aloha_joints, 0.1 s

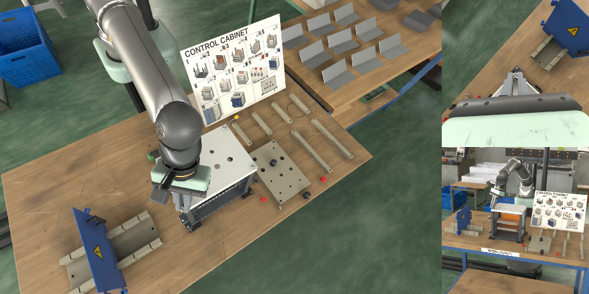R joints 5 54 6 47 -21 63 46, 792 -86 240, 28 -25 -93, -67 -75 0, 9. Torso joints 592. Base. Camera 935 -81 750, -40 26 -88, 52 86 2
[0.082, 0.939, 0.096, 0.821, -0.361, 1.103, 0.811, 0.08, 0.592, 0.000, 0.000, 0.000]

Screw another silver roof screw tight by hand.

[0.033, 1.019, 0.025, 0.665, -0.347, 1.251, 1.027, 0.00, 0.592, 0.000, 0.000, 0.000]
